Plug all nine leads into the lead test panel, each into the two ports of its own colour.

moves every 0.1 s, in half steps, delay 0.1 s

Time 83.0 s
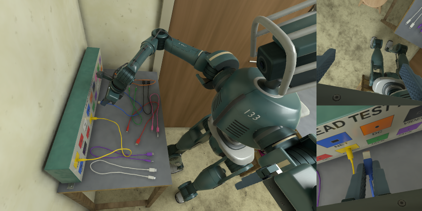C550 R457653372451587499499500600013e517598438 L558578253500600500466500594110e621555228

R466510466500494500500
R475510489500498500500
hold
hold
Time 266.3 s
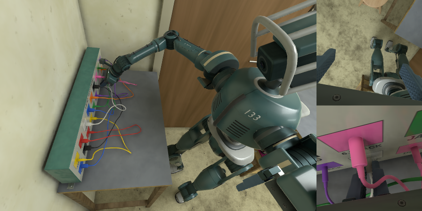C550 R441671420438578494493502600011e537607459 L558578253500600500465500594110e622554228

R498494500
hold
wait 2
R498492500
R492492500
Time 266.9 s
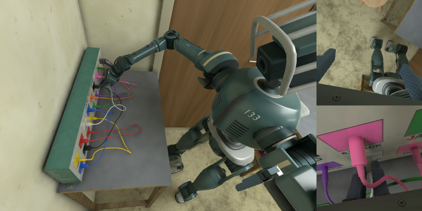C550 R441671420437578494492502600011e537607460 L558578253500600500465500594110e622554228

R484490499
R476490499
R470490498
R470492498
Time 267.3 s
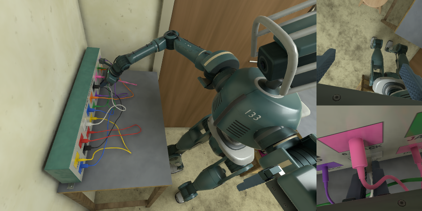C550 R441671420439579494492502600011e537607459 L559578253500600500465500594110e622554228

hold
R478492501
R486492501
R492492500
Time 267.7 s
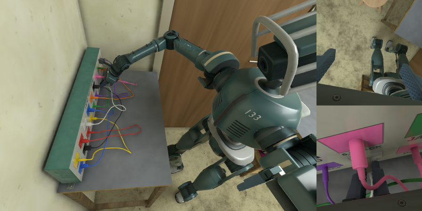C550 R441671420440579494492502600011e536607459 L559578253500600500465500594110e622554228

R494492500
hold
hold
R496496500500500502510
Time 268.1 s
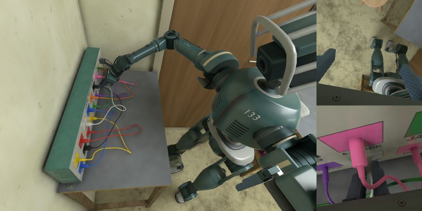C550 R441671420438578494492502600011e537607460 L558578253500600500465500594110e622554228

R498498500500500500509
R506504500
R506502500500498498500
hold
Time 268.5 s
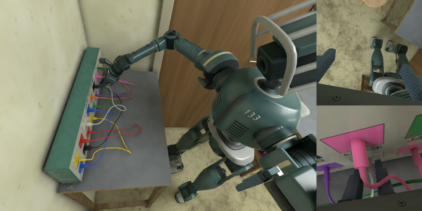C550 R441670420438578494492502600020e537607460 L558578253500600500465500594110e622554228

R502500500
hold
R500502500500500500480
hold
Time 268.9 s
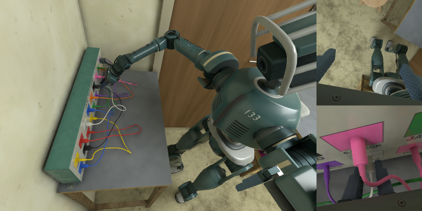C550 R442670420439579494492502600019e538606460 L558578253500600500465500594110e622554228

R500500500
hold
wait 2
R494500500
R486498497
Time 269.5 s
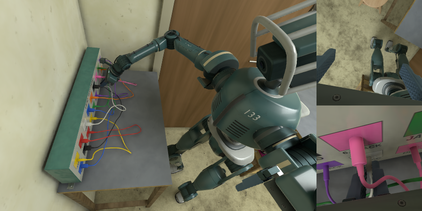C550 R442670421438579493492502600011e538607460 L558578253500600500465500594110e622554228

R478498497
R474498496
R472498498
R474498498
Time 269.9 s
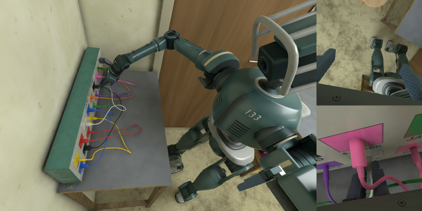C550 R442670420441580494492502600011e536607459 L559578253500600500465500594110e622554228

R482498499
R490498499
R496498500
R498498500
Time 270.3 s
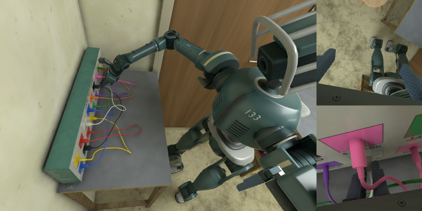C550 R442670420440580494492502600011e537607459 L558578253500600500465500594110e622554228

hold
hold
R498498498
R500498498
hold
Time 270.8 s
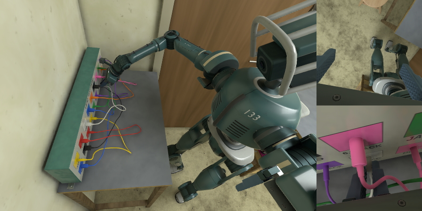C550 R442670420439579494492502600011e537607460 L558578253500600500465500594110e622554228

hold
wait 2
R502498500500500502510
hold
hold
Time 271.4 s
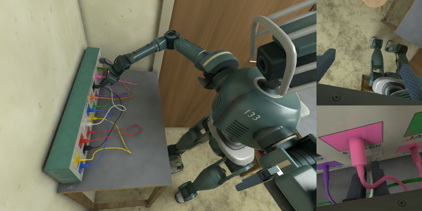C550 R442670420438579494492502600013e538607460 L558578253500600500465500594110e622554228

hold
R510490503
R530470504502500500500
R552448505502500500519
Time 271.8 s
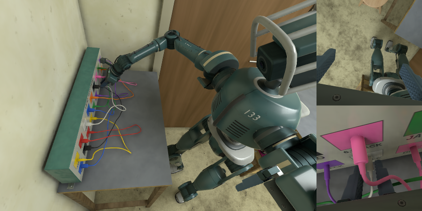C550 R443669420438578494492502600021e538606461 L558578253500600500465500594110e622554228

R570436508500500498500
R587432517500500494500
R600434528501498490500
R610438541501498488500e602486538
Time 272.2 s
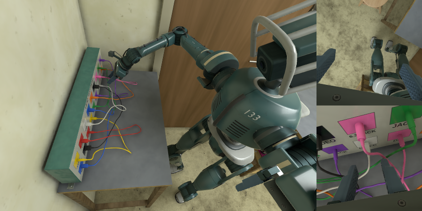C550 R456657422439579494492501600040e550602468 L558578253500600500465500594110e622554228

R613444551501500486500e608494533
R613452557501500486500e615500523
R612456561501498486500
R608464561501498488500
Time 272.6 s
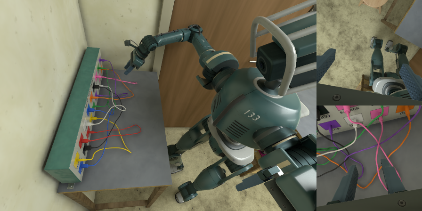C550 R479646432446584494491501600040e573600474 L558578253500600500465500594110e622554228

R601472558501500490500
R573494549
R534520532e546508495
R507530514e510506497
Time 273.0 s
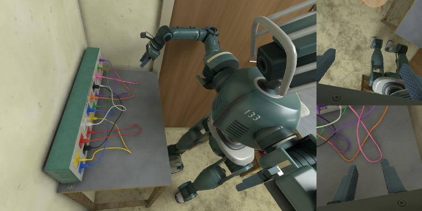C550 R499640443451587494491502600040e595599474 L558578253500600500465500594110e622554228

hold
hold
hold
hold
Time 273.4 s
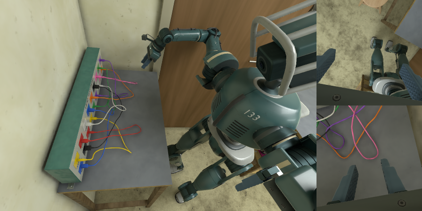C550 R500644445452587494491502600040e597600474 L558578253500600500465500594110e622554228

hold
hold
hold
hold
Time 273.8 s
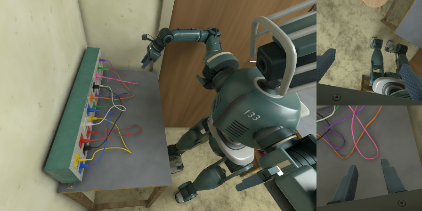C550 R500644445452587494491502600040e597600474 L558578253500600500465500594110e622554228

hold
hold
hold
hold
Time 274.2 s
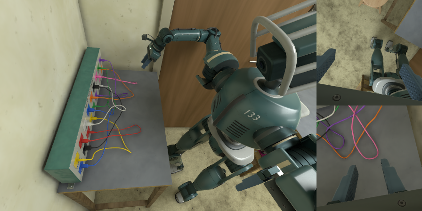C550 R500644445452587494491502600040e597600474 L558578253500600500465500594110e622554228

done
